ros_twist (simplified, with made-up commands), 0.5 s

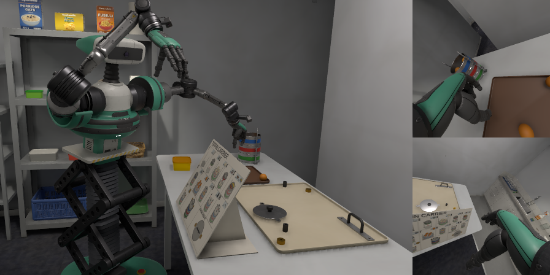R 494 -137 1275, 0 0 -100, 100 0 0, 96, tips 15 -12 123, 21 106 124, 4 106 125, -13 107 122, -28 104 102. L 377 548 906, -11 1 -99, -6 -100 -1, 33, tips 15 -14 125, 15 -81 125, 6 -43 74, -10 -40 66, -21 -39 60. Base. Camera 1206 -971 1312, -55 81 -21, 82 57 3

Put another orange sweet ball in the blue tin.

right_twist: {linear: {x: 0.000, y: 0.000, z: 0.000}, angular: {x: 0.00, y: 0.00, z: 0.00}}
right_gripper: {position: 0.096}
right_thumb: {thumb_x: 0.000, thumb_y: 0.000, thumb_z: 0.000}
right_index: {index_x: 0.000, index_y: 0.000, index_z: 0.000}
right_middle: {middle_x: 0.000, middle_y: 0.000, middle_z: 0.000}
right_ring: {ring_x: 0.000, ring_y: 0.000, ring_z: 0.000}
right_little: {little_x: 0.000, little_y: 0.000, little_z: 0.000}
left_twist: {linear: {x: 0.018, y: -0.153, z: -0.118}, angular: {x: 0.00, y: 0.10, z: -0.12}}
left_gripper: {position: 0.034}
left_thumb: {thumb_x: 0.000, thumb_y: 0.000, thumb_z: 0.000}
left_index: {index_x: 0.000, index_y: 0.000, index_z: 0.000}
left_middle: {middle_x: 0.000, middle_y: 0.000, middle_z: 0.000}
left_ring: {ring_x: 0.000, ring_y: 0.000, ring_z: 0.000}
left_little: {little_x: 0.000, little_y: 0.000, little_z: 0.000}
cmd_vel: {linear: {x: 0.000, y: 0.000}, angular: {z: 0.000}}
